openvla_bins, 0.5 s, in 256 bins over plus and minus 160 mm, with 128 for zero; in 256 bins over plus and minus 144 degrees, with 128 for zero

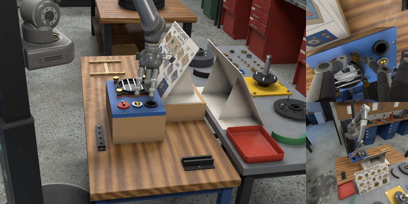R -17 -62 1633, -6 92 39, -17 38 -91, 20, tips 0 -27 174, 30 123 158, 0 16 175, -30 123 159. Base. Camera 1694, 5 -88 -47

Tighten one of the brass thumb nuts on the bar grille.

128 129 128 128 128 128 60 128 127 129 128 128 128 128 134 130 128 129 128 128 128 128
